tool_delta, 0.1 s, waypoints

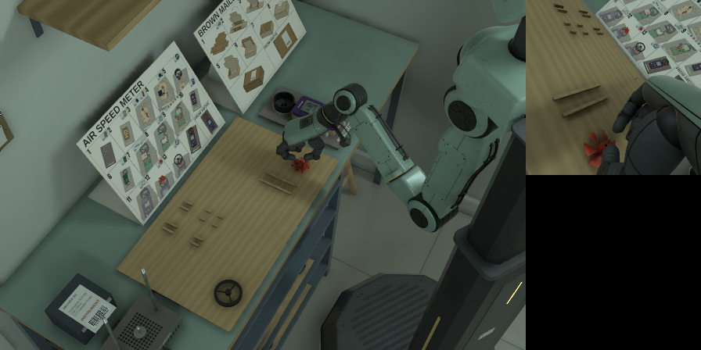R 86 1467 1120, 0 100 0, -100 0 4, 10, tips 22 36 129, 23 77 130, 8 52 89, -13 49 80. Base. Camera 2288, -1 81 59, 100 1 0

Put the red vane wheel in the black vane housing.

R504499515500500500501t500500500i500500500m500500500r500500499 B500500500
